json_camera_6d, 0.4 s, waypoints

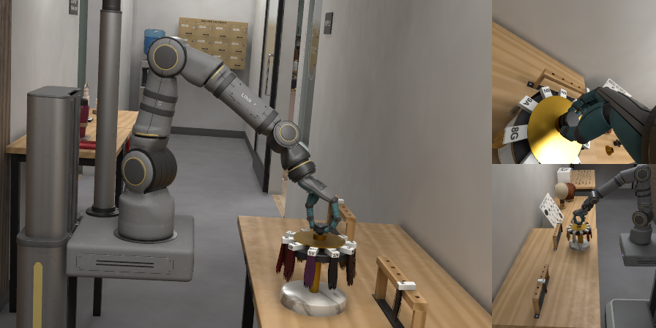R 168 139 1482, -9 98 20, 89 17 -43, 24, tips 12 22 104, 18 58 105, 3 59 105. Base. Camera 594, 8 -98 -19
{"arm": {"position": [0.168, 0.139, 1.482], "rotation": [0.455, -0.138, 0.880, 0.886, 0.170, -0.431], "gripper": 0.024, "thumb": [0.012, 0.022, 0.104], "index": [0.018, 0.058, 0.105], "middle": [0.003, 0.059, 0.105]}, "base": [0.000, 0.000, 0.000]}

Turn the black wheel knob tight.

{"arm": {"position": [0.170, 0.139, 1.479], "rotation": [0.957, 0.017, 0.291, 0.281, 0.209, -0.937], "gripper": 0.009, "thumb": [0.015, 0.038, 0.100], "index": [0.017, 0.048, 0.103], "middle": [0.003, 0.054, 0.104]}, "base": [0.000, 0.000, 0.000]}
